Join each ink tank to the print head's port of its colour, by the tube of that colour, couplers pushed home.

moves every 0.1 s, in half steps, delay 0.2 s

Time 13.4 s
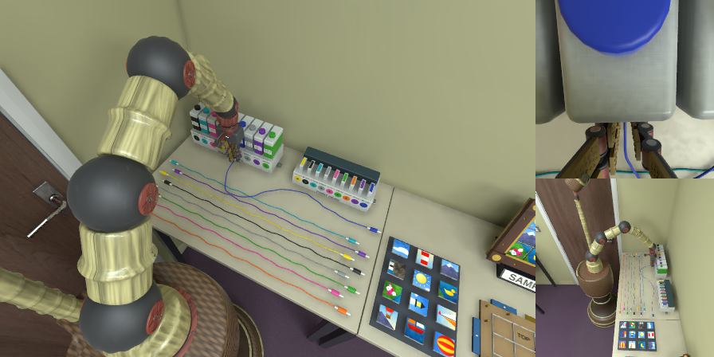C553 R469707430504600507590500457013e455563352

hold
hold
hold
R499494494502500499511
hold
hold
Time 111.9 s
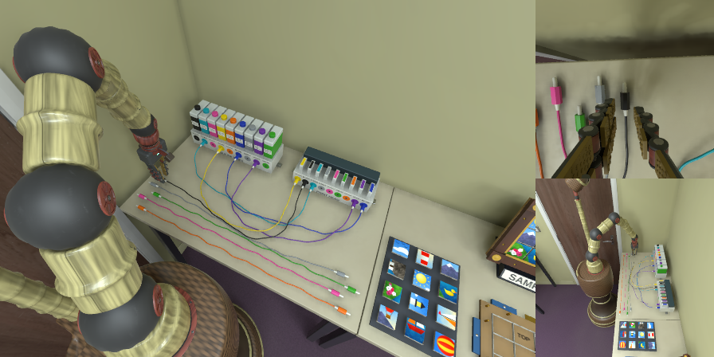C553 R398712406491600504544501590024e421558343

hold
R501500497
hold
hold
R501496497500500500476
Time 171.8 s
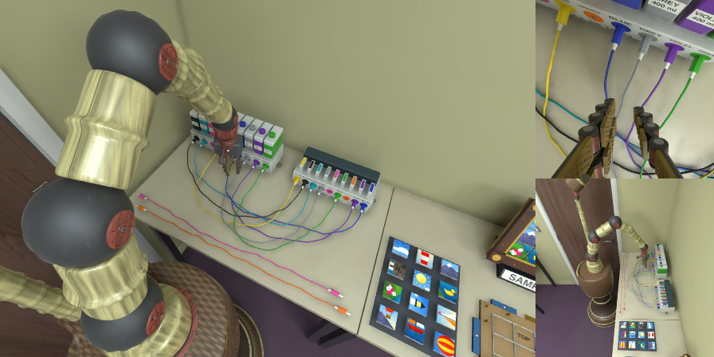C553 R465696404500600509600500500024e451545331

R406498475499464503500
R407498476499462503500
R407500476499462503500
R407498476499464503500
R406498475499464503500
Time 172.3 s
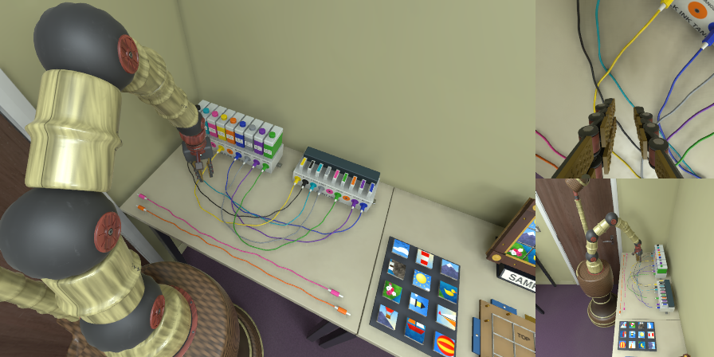C553 R437697397497600509593499537024e440543328

R406498475501462502500
R406498475501462502500
R405498477499462503500
R405502477499464503500
R405506477499464503500
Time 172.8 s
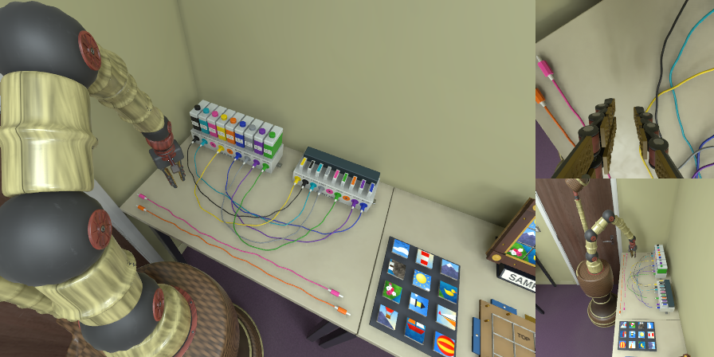C553 R414697391495600507577499564024e428542326

R409512477501464502500
R416518478501466502500
R432522481499470503500
R448520486499478503500
R469512492499486503500
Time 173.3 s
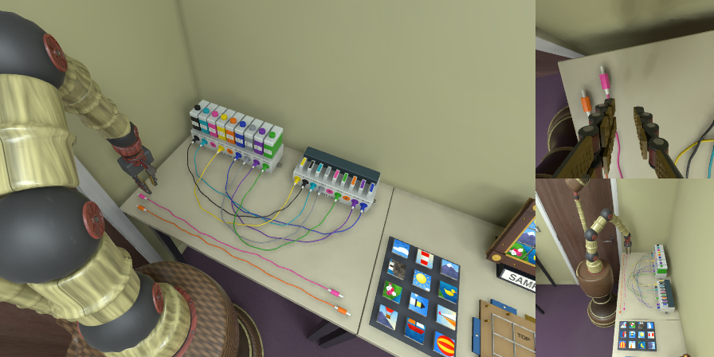C553 R389702385493600505550500587024e417546327

R487504493
hold
R502496499
hold
R500508500
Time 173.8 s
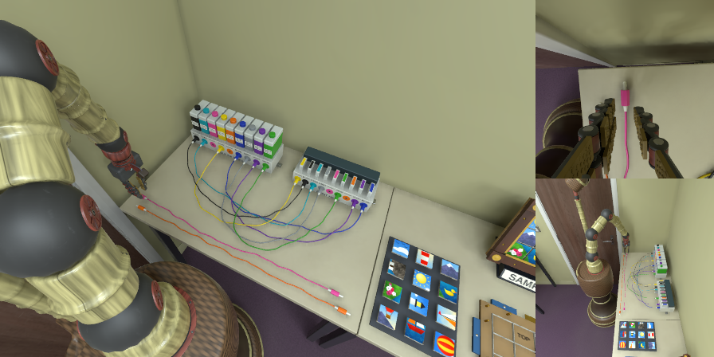C553 R385704384492600504544500590024e414547327

R501526497
R501538497502502499500
R501538497
R501530497
R503522496
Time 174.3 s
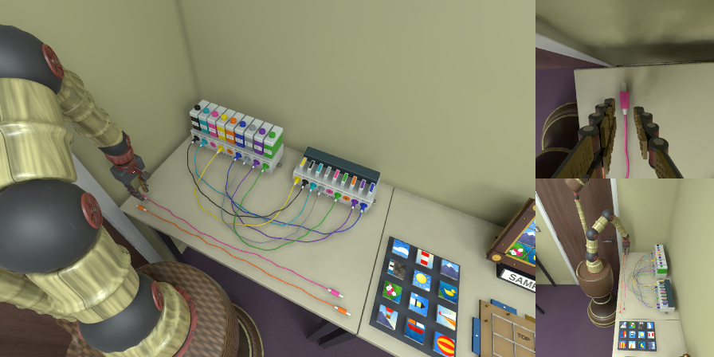C553 R384710384492600504545500589024e412552331

R501512497501500502500
hold
R501498497
hold
hold
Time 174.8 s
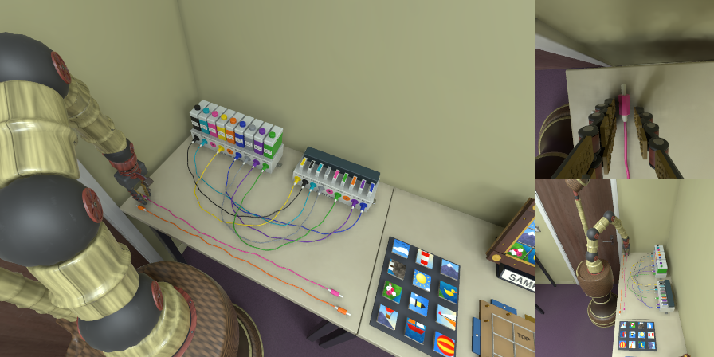C553 R385715384491600505545500589024e412555333

R501496497500500500476
hold
hold
hold
hold
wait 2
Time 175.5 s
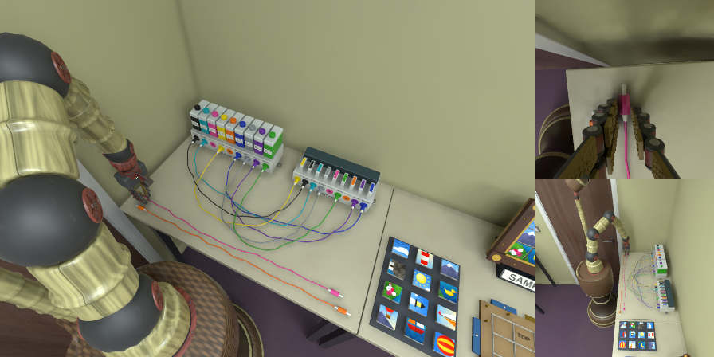C553 R385715384491600504545500589014e412555333

hold
hold
hold
hold
hold
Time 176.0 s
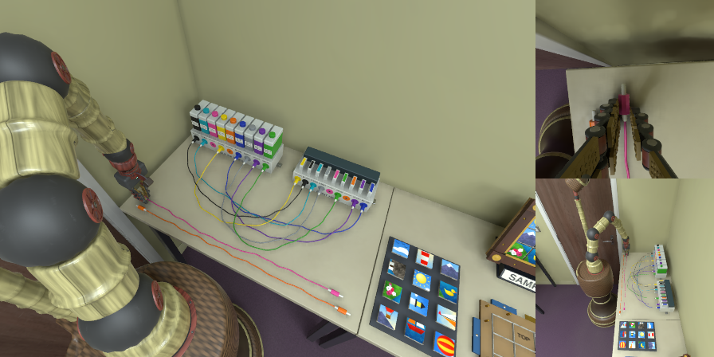C553 R385715384491600504545500589013e412555333

R504484503500504500500
R512464510500512500500
R521450518500522500500
R528446524500530500500
R533454528500534500500
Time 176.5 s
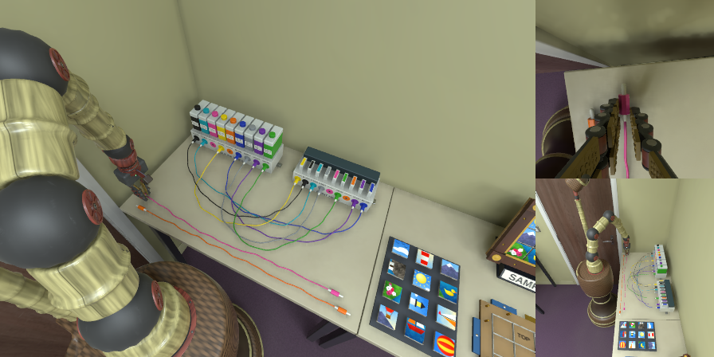C553 R387709387492599505553500585013e414551331

R539462536502536499500
R543474539499536498500
R544484542499538498500
R544492542500536500500
R545494544502536499500
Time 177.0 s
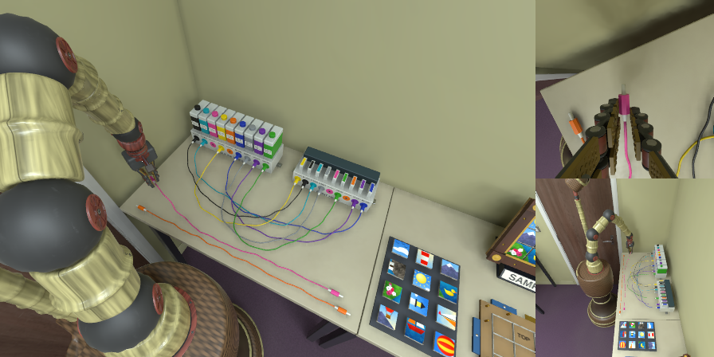C553 R397701397494600507578501563013e420548332

R547494543502536499500
R547494543502536499500
R547494543502538499500
R546496541501538497500
R546496541499536498500
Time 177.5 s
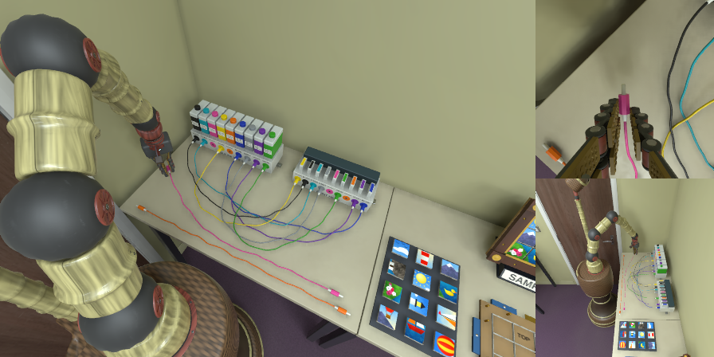C553 R409701409496600509594500533013e426550337

R547496543500536500500
R545494544502536499500
R546494541502536499500
R545494544502536499500
R547496543502536499500
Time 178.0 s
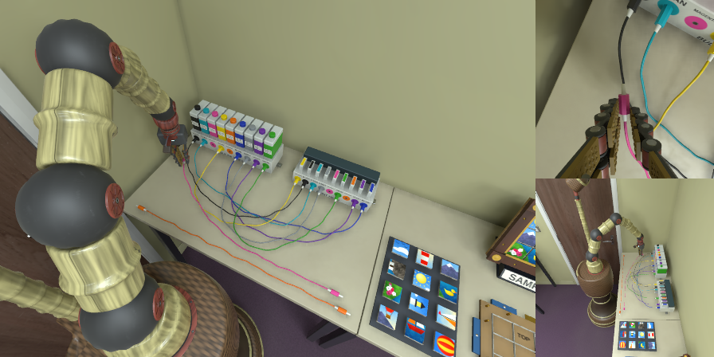C553 R421700421500600509600500500013e431554343

R545498544502536499500
R544502542500536500500
R542510541502536499500
R536518540502534499500
R527522531502524499500
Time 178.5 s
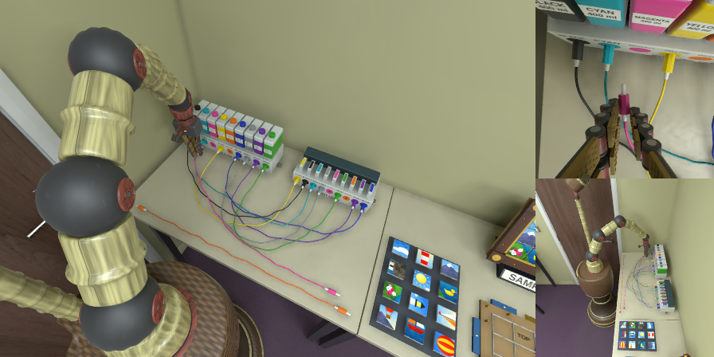C553 R434703435503600508593500463013e436561351

R517520520
R509514509502502499500
R504504503
hold
hold
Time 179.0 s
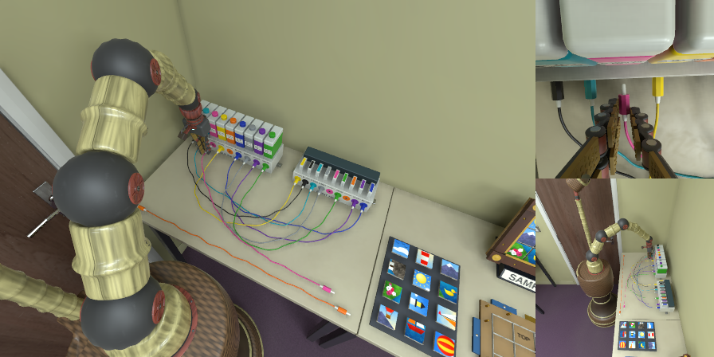C553 R437707440504600508590500456013e437566355

hold
R503496501
R504494503
R507494505
R507494510
R508496512
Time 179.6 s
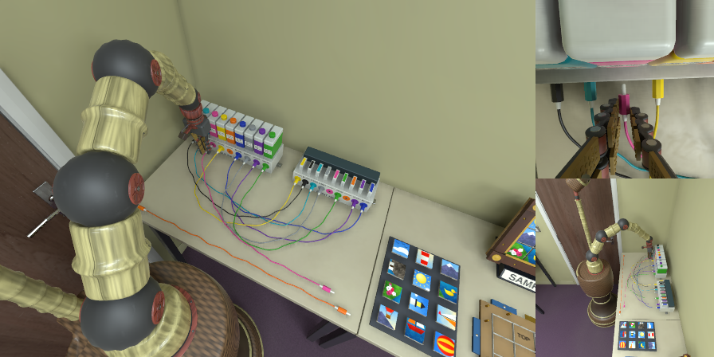C553 R438707441504600509590500456013e438567356

R509496513
R512492519
R515490528506502499500
R518490536510502497500
R520486539513500495500
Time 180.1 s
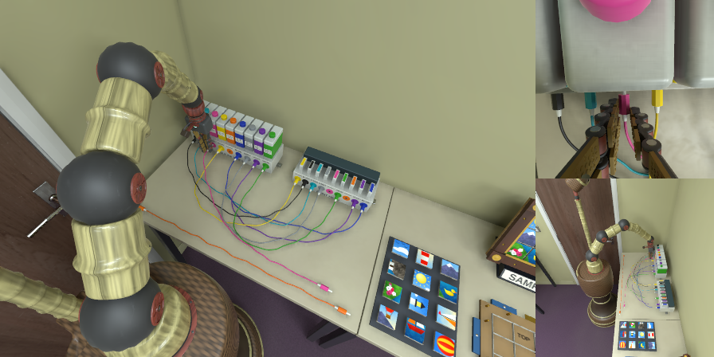C553 R439707443504600507590500456013e439570358

R522486543
R520486544
R513488525510502497500
R506490511506502499500
R501492502504502498500
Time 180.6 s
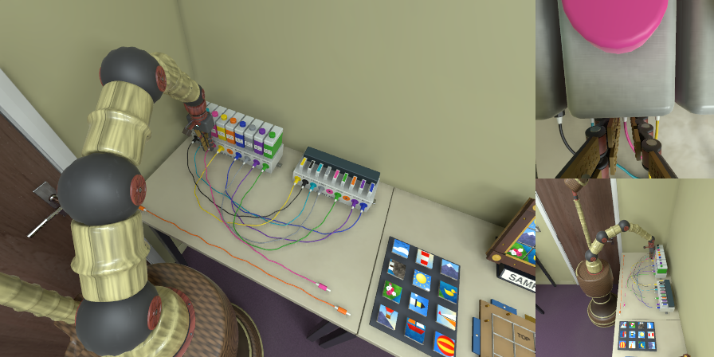C553 R440707445504600507590500457013e439571359

R499494494502502499500
R499494494
hold
hold
R501494493502502499511
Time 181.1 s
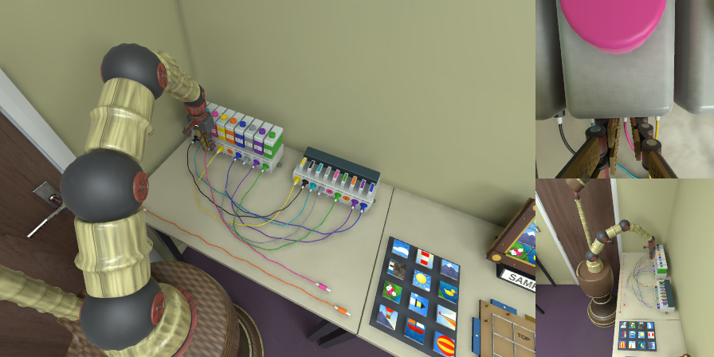C553 R440707445504600508590500457013e439569358

hold
hold
hold
R500496496
hold
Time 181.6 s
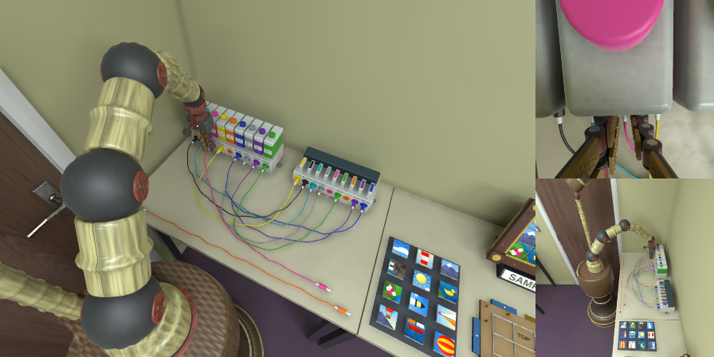C553 R440707444504600508590500456022e439569358

R500486491
R500462478500502500500
R509446457500508500500
R527448434500518500500
R544464421500524500500
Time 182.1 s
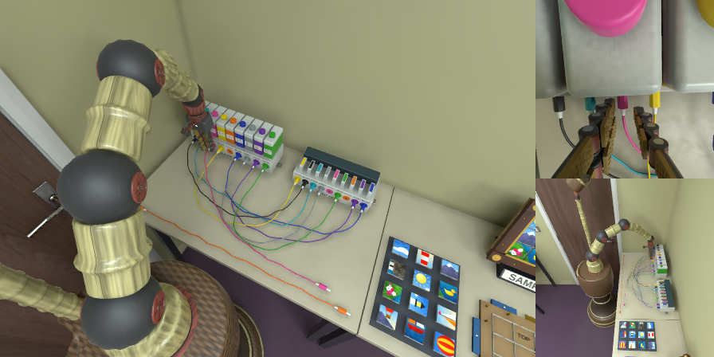C553 R440701440504600508589500454024e439563353

R559478418500526500500
R567492416498528501500
R567498416498528501500
R566500414497528499500
R566498414499528498500
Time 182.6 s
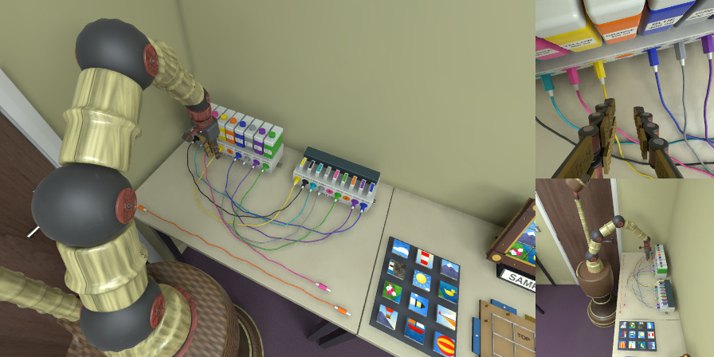C553 R455696418505600507575501434024e446551340

R567496416499528498500
R567496416499526498500
R567498416497526499500
R567500416500528500500
R568500413500528500500
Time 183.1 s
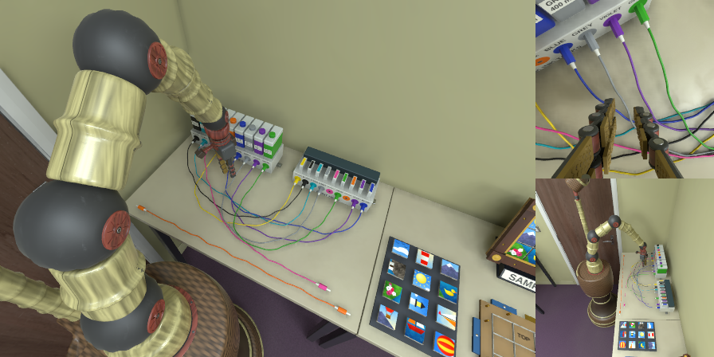C553 R471696398507600506558500419024e454544329

R568498413499528498500
R567496416497528499500
R567498416497526499500
R567498416499526498500
R568498415499526498500
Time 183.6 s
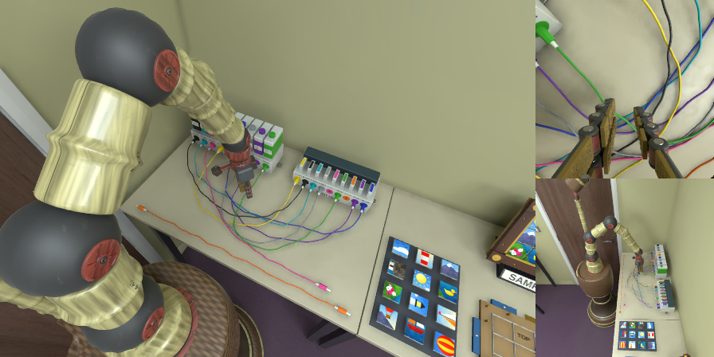C553 R491697374508600503533501406024e462540318

R568498415499528498500
R568498415499528498500
R566498414497528499500
R567498416497528499500e536496474
R568498415499526498500
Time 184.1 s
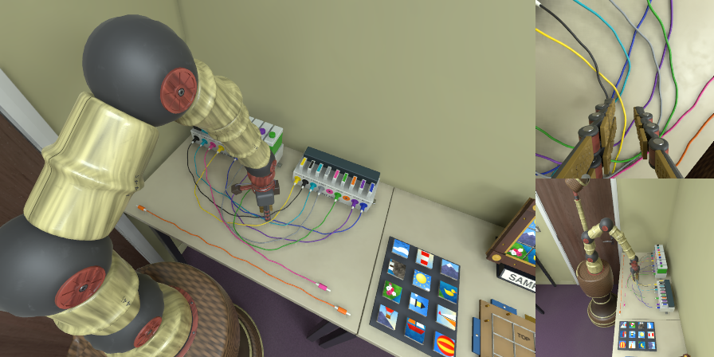C553 R507697354509600502511501401024e470538307

R569498417499526498500
R567500416497528499500
R567498416496528497500
R567500416498528496500
R567504416499526498500
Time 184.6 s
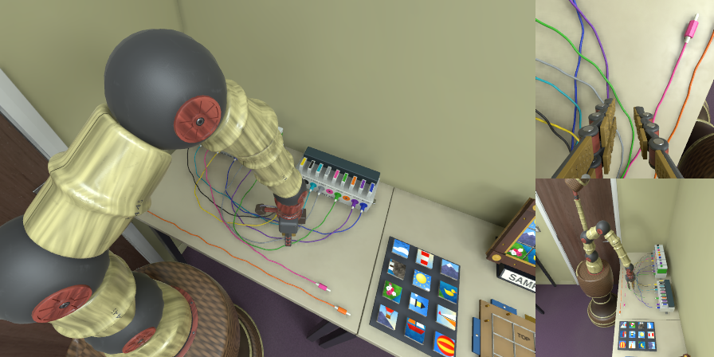C553 R525697332508600499485501401024e479538298

R566512418497526499500
R561520423497526499500
R550522436497522499500
R538520451499516498500
R523514470498510496500
